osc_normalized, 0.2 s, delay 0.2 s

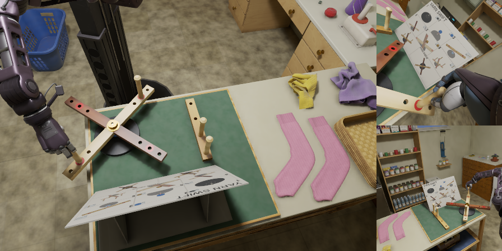R 100 -696 1025, 0 0 -100, 75 -67 0, 10, tips 13 28 104, 19 50 105, 5 52 105, -8 35 47, -18 35 43. Base. Camera 471 -931 1678, -6 51 -86, 98 19 4

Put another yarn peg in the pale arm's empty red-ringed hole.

[0.000, 0.000, 0.000, 0.000, 0.000, 0.000, 1.00, -0.007, -0.002, -0.004, 0.000, 0.000, 0.000, 0.000, 0.000, 0.000, -0.006, 0.005, 0.001, 0.000, 0.000, 0.000, 0.000, 0.000, 0.000]
